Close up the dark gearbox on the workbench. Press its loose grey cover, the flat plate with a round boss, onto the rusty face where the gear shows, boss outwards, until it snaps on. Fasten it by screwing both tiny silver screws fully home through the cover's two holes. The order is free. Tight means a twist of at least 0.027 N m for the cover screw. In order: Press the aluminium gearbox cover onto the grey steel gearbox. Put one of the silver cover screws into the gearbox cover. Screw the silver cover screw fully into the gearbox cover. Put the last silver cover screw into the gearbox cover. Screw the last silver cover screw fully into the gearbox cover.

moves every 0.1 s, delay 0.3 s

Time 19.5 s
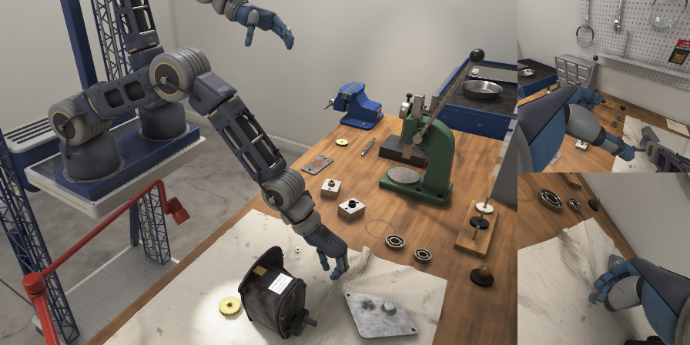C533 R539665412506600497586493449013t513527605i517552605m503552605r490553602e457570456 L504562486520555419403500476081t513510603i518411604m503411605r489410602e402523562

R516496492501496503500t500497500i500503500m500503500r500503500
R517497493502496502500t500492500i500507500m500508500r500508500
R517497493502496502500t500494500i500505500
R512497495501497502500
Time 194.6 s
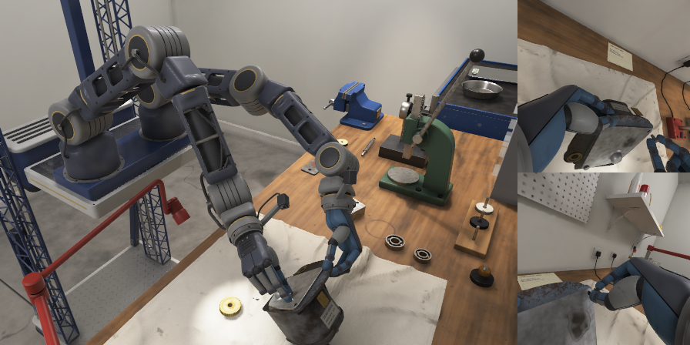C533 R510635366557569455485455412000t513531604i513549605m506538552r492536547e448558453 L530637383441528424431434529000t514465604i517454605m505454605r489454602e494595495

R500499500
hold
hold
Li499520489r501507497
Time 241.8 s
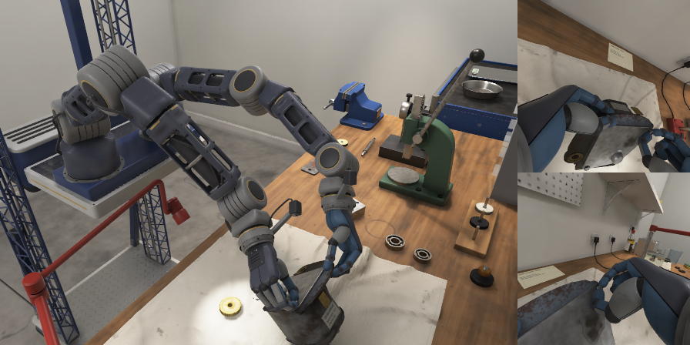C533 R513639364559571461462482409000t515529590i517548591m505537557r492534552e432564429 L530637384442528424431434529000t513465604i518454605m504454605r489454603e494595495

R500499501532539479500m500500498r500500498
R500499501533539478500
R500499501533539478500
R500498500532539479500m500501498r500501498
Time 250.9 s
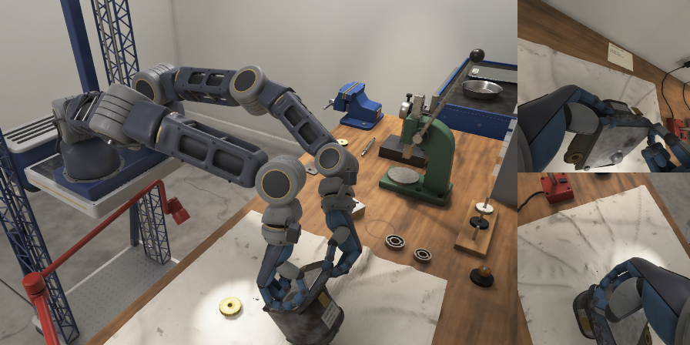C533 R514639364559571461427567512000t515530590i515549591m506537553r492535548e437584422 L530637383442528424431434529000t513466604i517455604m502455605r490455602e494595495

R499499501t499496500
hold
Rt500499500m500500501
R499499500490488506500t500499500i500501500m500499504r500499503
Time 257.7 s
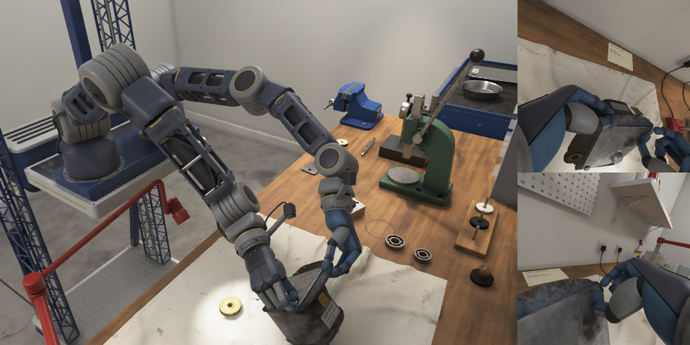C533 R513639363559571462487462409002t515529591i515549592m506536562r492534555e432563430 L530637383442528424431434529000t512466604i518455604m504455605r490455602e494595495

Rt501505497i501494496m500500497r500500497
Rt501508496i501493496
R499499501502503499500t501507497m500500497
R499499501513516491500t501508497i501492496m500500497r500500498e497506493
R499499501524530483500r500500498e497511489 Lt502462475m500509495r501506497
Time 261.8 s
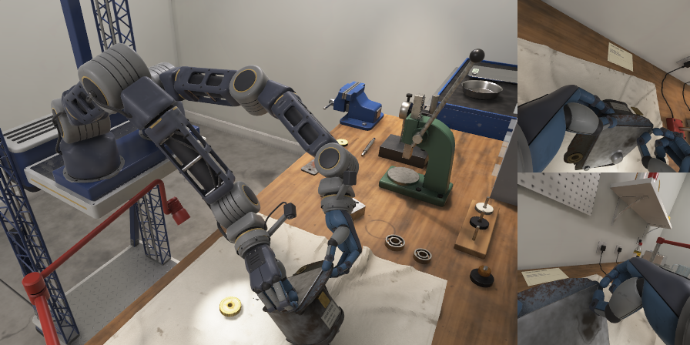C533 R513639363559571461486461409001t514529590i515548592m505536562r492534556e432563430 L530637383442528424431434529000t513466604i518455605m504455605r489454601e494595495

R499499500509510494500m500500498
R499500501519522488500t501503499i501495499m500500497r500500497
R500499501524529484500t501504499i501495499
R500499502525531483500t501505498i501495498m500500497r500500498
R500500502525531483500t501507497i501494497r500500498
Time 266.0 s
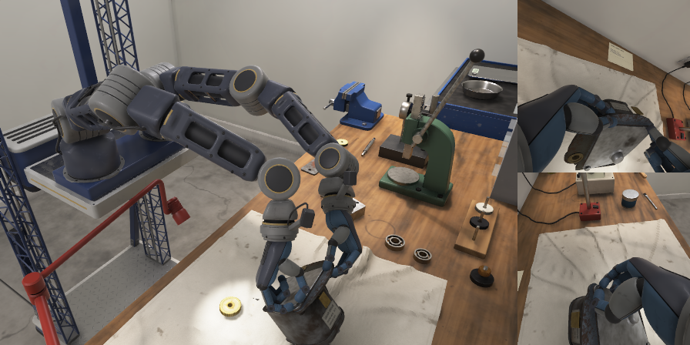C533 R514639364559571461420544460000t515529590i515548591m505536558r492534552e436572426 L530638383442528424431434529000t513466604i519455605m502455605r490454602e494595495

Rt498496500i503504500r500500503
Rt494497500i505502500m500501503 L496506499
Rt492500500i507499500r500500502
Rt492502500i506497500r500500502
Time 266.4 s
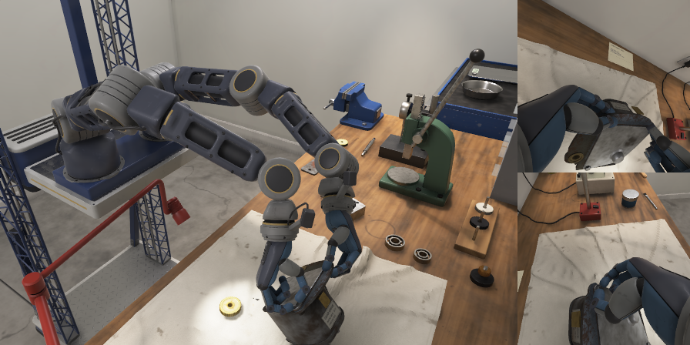C533 R514639364559571462420545460004t515527589i517551591m505536561r492534555e436573426 L530638384442528424431434529000t514466604i519455604m505455605r490455602e494595495

Rt497504500i503496500m500500502
Rt502508499i498492498
Rt507511497i495490496r500500501
Rt508508498i494491496
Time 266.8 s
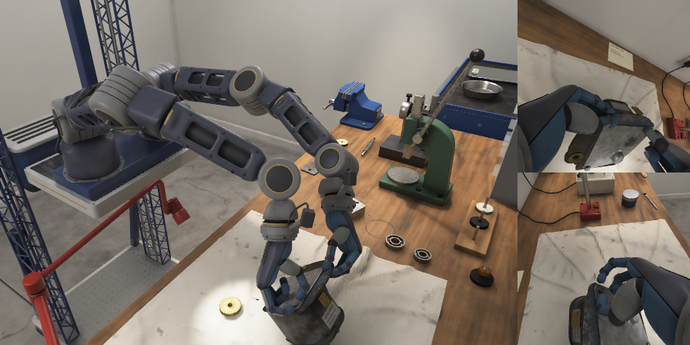C533 R514639364559571462420544460003t506528589i524549591m505537563r492534557e436573426 L530638384442528424431434529000t514466604i519455604m505455605r490455602e494595495

hold
Rt507507497i496493496
Rt506508496i499492495
Rt506509496m500500501r500500501
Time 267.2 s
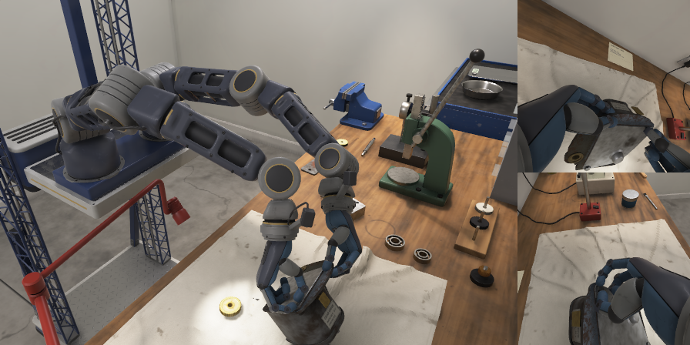C533 R514639364559571461420544460000t510531590i519547592m505537565r492534558e436572427 L530638384442528424431434529000t514466604i519455604m505455605r490455602e494595495

Rt505509495i498492494
Rt505509495 L495506499
Rt505509495i498491494
Rt505509495
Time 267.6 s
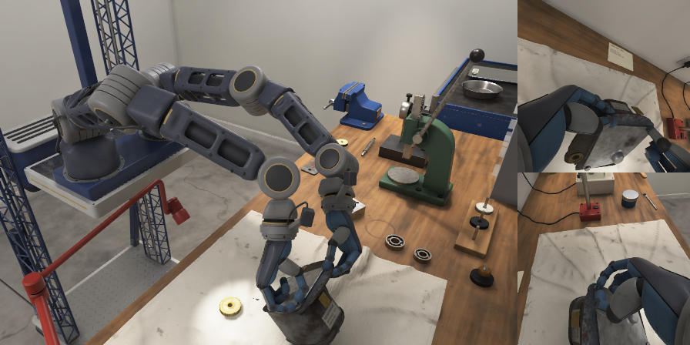C533 R514639364559571461420544460000t513530590i519547593m505537565r492534559e436572427 L530638383442528424431434529000t514466604i519455604m505455605r490455602e494595495

Rt502499500i499500499
Rt502497500i498502499
Rt502496499i498505499
Rt500496500i500504500
Rt496498500i504502500
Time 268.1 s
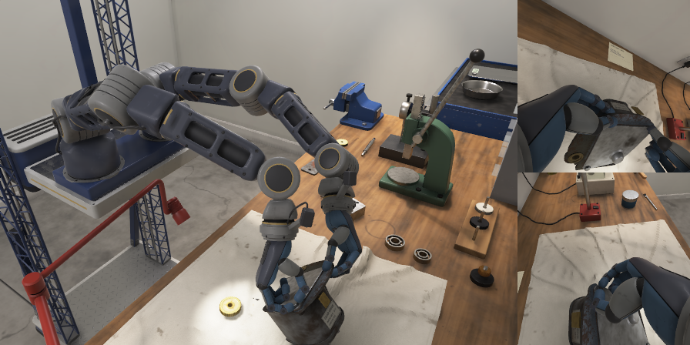C533 R514639364559571461420544459001t514530590i516548592m505537565r492534559e436572426 L530638383442528424431434529000t514466604i519455604m505455605r489455602e494595495

Rt492500500i507499500
Rt491502500i509497500
Rt494503500i506496500
Rt500506499i501494498
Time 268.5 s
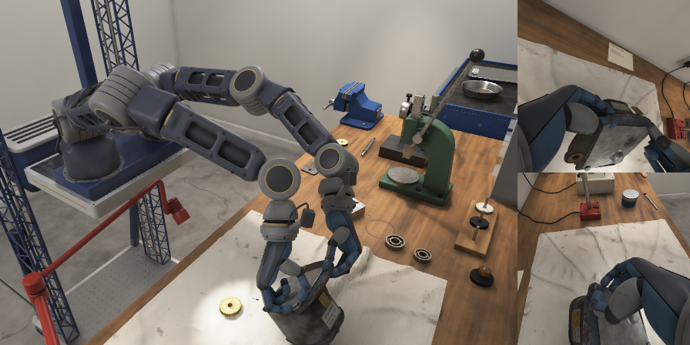C533 R514639364559571462420544460006t514526590i517552592m505537566r492534559e436573426 L530638383442528424431434529000t514466604i519455604m505455605r489455602e494595495

Rt505510498i495491497
Rt507511497i493489495
Rt507507498i496492497
Ri497493496
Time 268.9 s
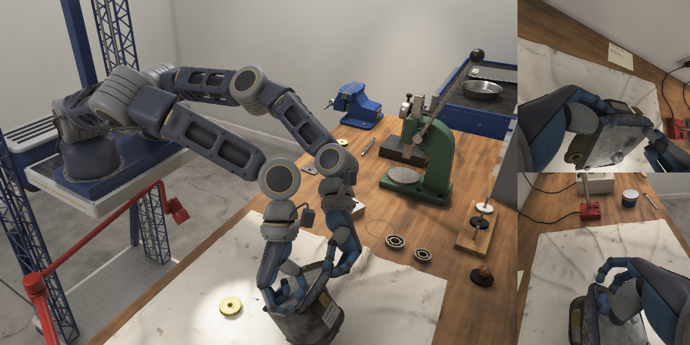C533 R514639364559571462420544460000t508530589i523547591m505537566r492534559e436573426 L530638383442528424431434529000t514466604i519455604m505455605r489455602e494595495

Ri499493496
Ri497494496
Ri498494496
hold
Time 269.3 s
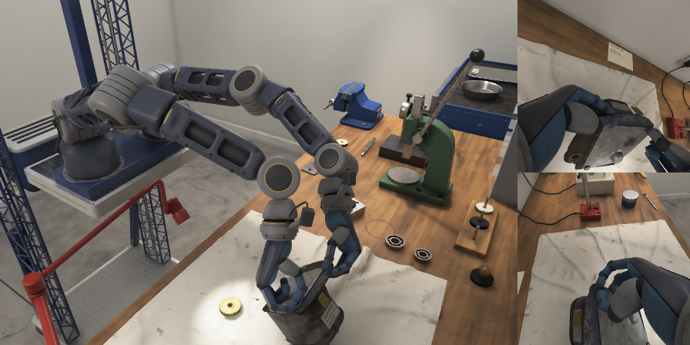C533 R514639364559571461420544459000t511532590i521544591m505537566r492534559e436572427 L530638383441528424431434529000t514466604i519455604m505455605r489455602e494595495

Ri496494495
Rt504506497
Ri498494496
Rt501506497i501496497
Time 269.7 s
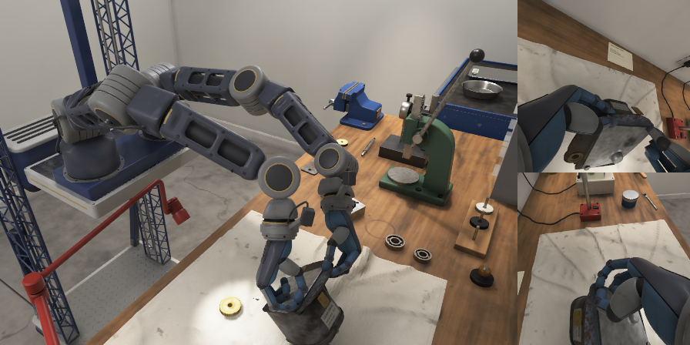C533 R514639364559571461420544459000t512533589i521544591m505537566r492534559e436572427 L530638383441528424431434529000t514466604i519455604m505455605r489455602e494595495

Rt496499499i503503501
Rt492494500i503508502
Ri503508502
Rt497495500i500507501 Lm499510495r501505498
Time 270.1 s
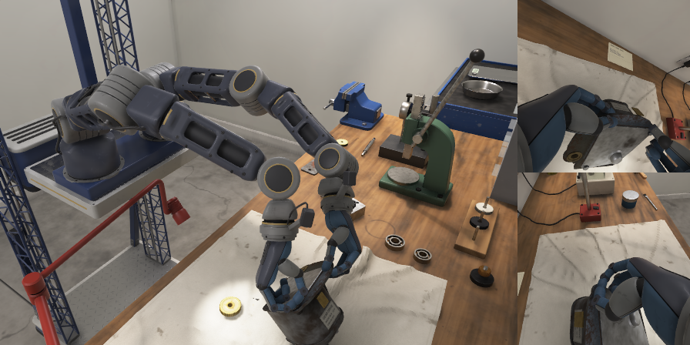C533 R514639363559571461420544460000t516534589i519542589m505537566r492534559e436572426 L530637383441528424431434529000t514466604i519455604m505455605r489454602e494595495

Rt503496500i498505501
Rt506497500i496504501
Rt499500500i500499500
Rt500500501i499501501m500500499r500500499
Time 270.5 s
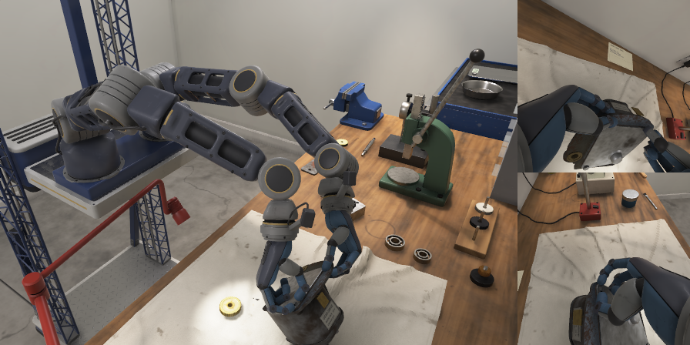C533 R514639364559571462420544460003t509528589i521550590m505537566r492534559e436573426 L530637383441528424431434529000t514466604i519455604m504455605r490454602e494595495

Rt502499502i497502501m500500497r500500497
Ri496503501
R500499501499499501500t503500501i496502501
R499499501496495503500
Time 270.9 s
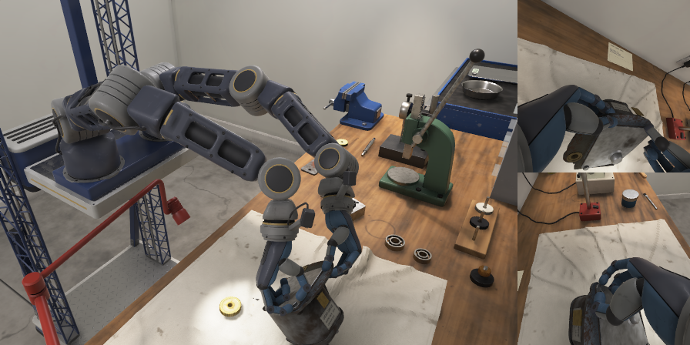C533 R514639364559571461420544460005t511527589i519551591m505537565r492534558e436573426 L530637383441528424431434529000t514466604i519455604m503455605r490454602e494595495

R498500501493492504500i498501501
R497500501492491505500
R498500501493492504500
Ri499500500
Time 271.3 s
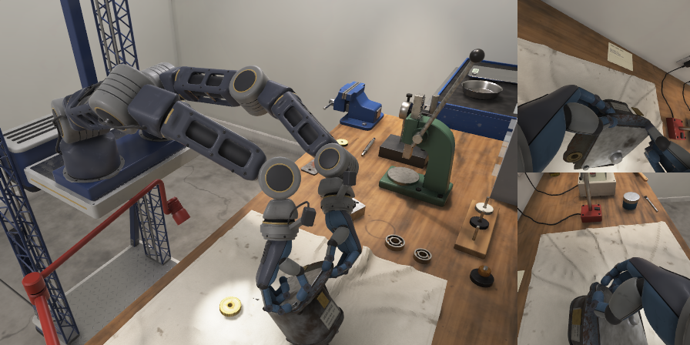C533 R514639364559571462421540454006t515526590i515553591m505537563r492534556e436571427 L530637383441528424431434529000t514466604i519455604m503455605r490454602e494595495

Ri500499500
R499499500500500500500t500502500i501497500
Rt500504500i501495500
Ri500499500
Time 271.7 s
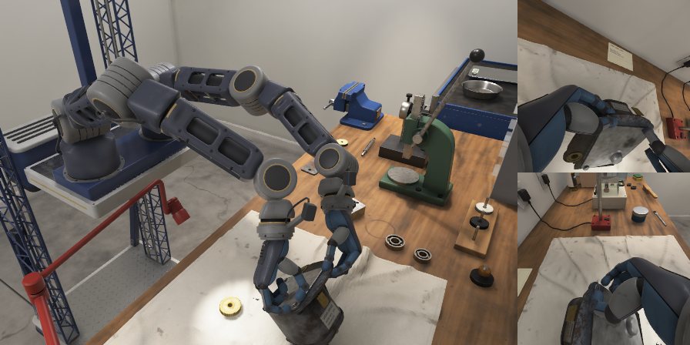C533 R513639364559571461424533444006t515526591i515554592m505537563r492534556e436569428 L530637383441528424431434529000t514466604i519455604m503455605r490454602e494595495

Rt500503500i500500499
Rt500498499i500497498 Lt502461475m502511494
Rt500501498i501493497m500500499r500500498
Rt500504497i501490496m500500497
Rt501507497i502490496r500500497
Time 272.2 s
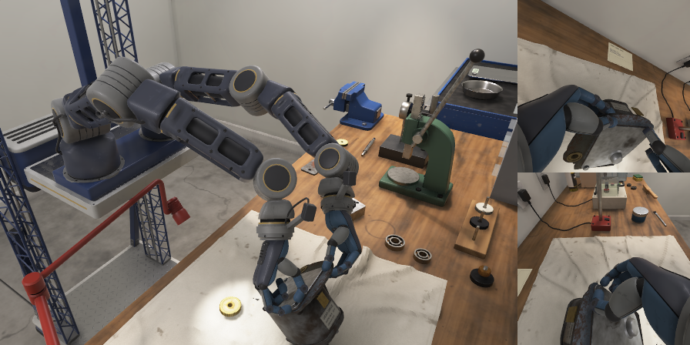C533 R513639364559571461424533444003t515530591i515553592m505537563r492534556e435569428 L530637383441528424431434529000t514466604i519455604m503455605r490454602e494595495

Ri502491495m500500497 Lt501461474m496510494
Ri502491495m500500497r500500498
Rr500500498
Rm500500497r500500498
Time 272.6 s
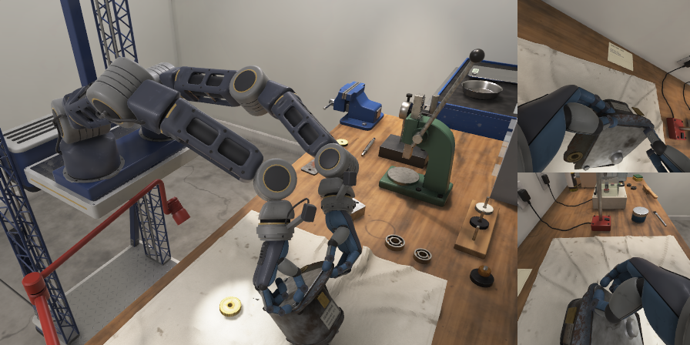C533 R513640364559571461424533444003t515529590i515551592m505537560r492534553e435569428 L530638383442528424431434529000t514466604i519455604m508455605r490455602e494595495

R499499501r500500498
Rm500500497r500500498
Rr500500498
Rm500500498r500500498
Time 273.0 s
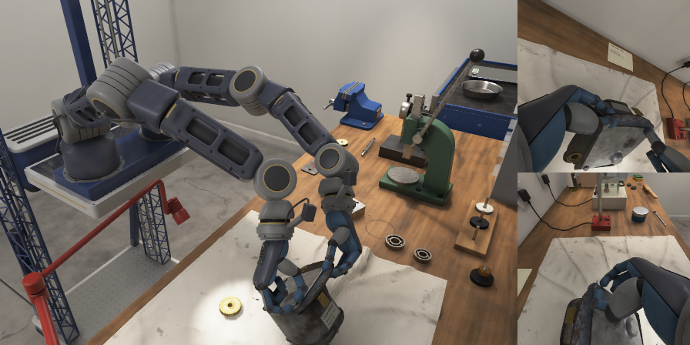C533 R513640364559571461424533444003t515529590i515551592m505537555r492534550e435569428 L530637383442528424431434529000t513466604i519455604m501455605r490455602e494595495

Rm500501498r500501498 Lm504511493
hold
hold
Rr499501499 Lt502461474m497509495
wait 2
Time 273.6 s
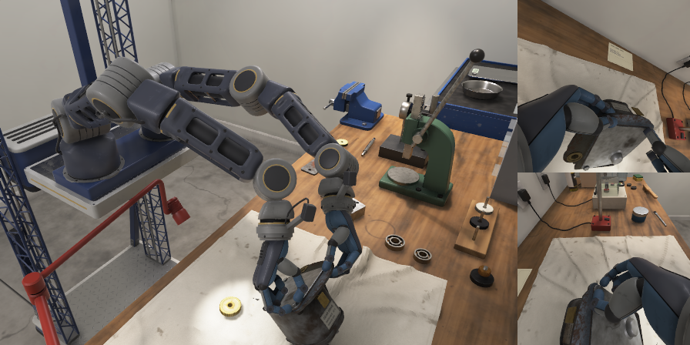C533 R513640364559571461424533444003t515529590i515551592m505538553r492535548e435569428 L530638383442528424431434529000t513466604i519455604m507455604r490455602e494595495

Rr500501499 Lm500511494
hold
Rr500501500
hold
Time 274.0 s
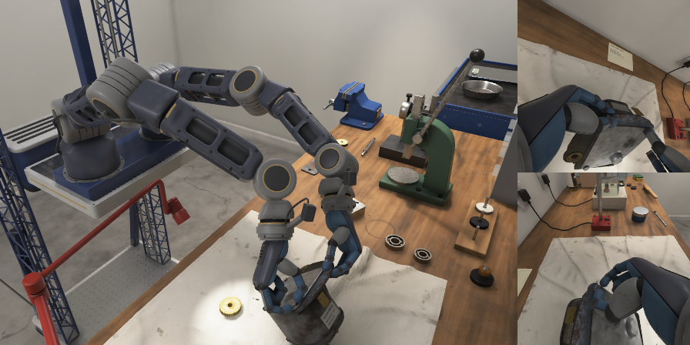C533 R513640364559571461424533444003t515529590i515551592m505538553r491535547e435569428 L530637383442528424431434529000t513466604i519455604m502455605r490454602e494595495

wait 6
Rt500506498i501492496 Li498520489m503512493
Rt500502499i500497498
Rt500499500i500501500 Lm502511494
Rt500498500 Li499519490m498509496
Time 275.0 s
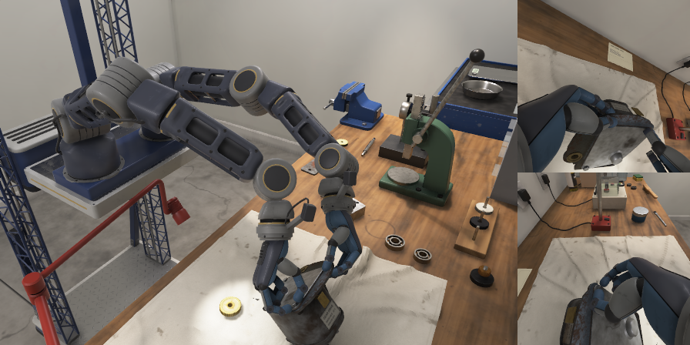C533 R513640364559571461424533444003t515529590i515551592m505538553r491536547e435569428 L530637383442528424431434529000t513466604i519455604m501455604r490455602e494595495

R499498502t500499500i500498499m500499507r500498507
R499498501t500503499i500495498m500499509r501497508
Rt500506498i501492497m500499506r500498505 Lm499510494
Rt500509497i501492496m500500499r500500499
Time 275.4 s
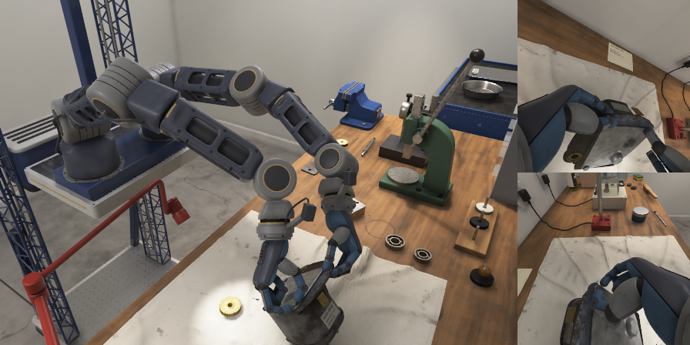C533 R513640364559571461424533444005t515528590i515552593m505538553r491536547e435569428 L530637383442528424431434529000t513466604i517455604m505455605r490454602e494595495

Rt500505498i501495497m500500497
Rt500504499i501496498 Lm502511494
Rt500502499i500497498m500500497r500500498
Rr500500498
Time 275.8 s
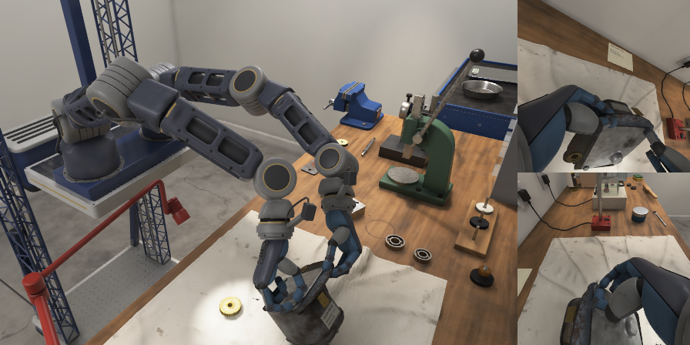C533 R513639364559571461424533444000t515530590i515549591m506537559r491534552e435569428 L530637383442528424431434529000t513466604i517455604m502455605r490454602e494595495

Rr500501498 Lm498509495
hold
hold
Rt501509496i502492496 Lm500511494
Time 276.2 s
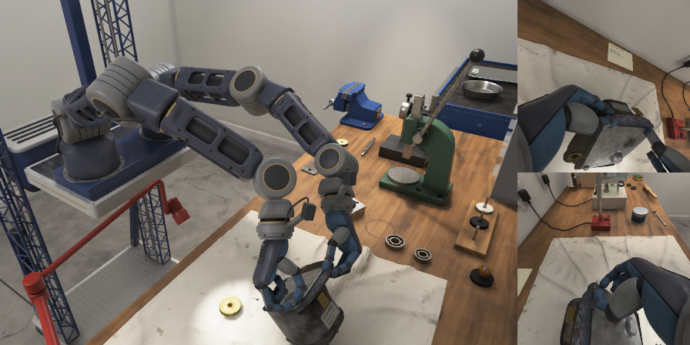C533 R513639364559571461424533444000t515530590i515549591m506537555r491534550e435569428 L530638383442528424431434529000t513466604i518455604m507455605r490454602e494595495

Rt500501499i500499499m500500501r500499501
Rt500496500i500505500m500500502r500499502
Rt498496500i501505500m500500503r500499503 Lm504512493
Rt495497500i505503500m500500503
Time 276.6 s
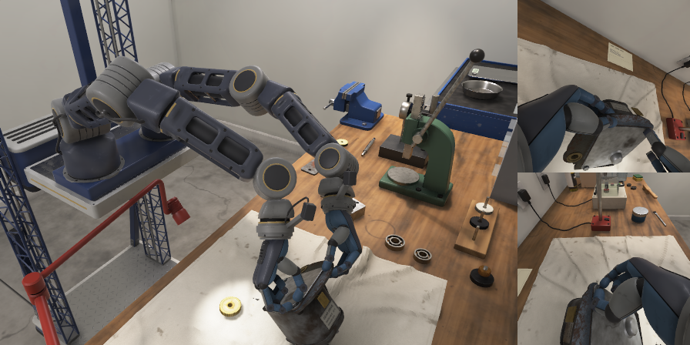C533 R513639364559571461424533444000t515530590i516549591m506537555r491535549e435569428 L530637383442528424431434529000t513466604i517455604m501455605r490454602e494595495

Rt492500500i508499500r500500502
Rt491503500i507497500m500500502
Rt495504500i504496500r500500501
Rt501507499i499493498r500500501
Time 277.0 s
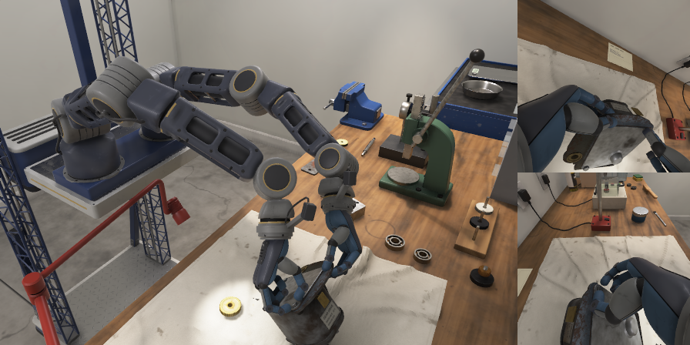C533 R513639364559571461424533444005t512527590i518553591m506537558r491534552e435569428 L530637383442528424431434529000t513466604i517455604m501455605r490455602e494595495

Rt506510498i495490497m500500501r500500501
Rt508510497i494490496r500500501
Rt508506498i496493497
Rt509506497i497493496m500500501r500500501
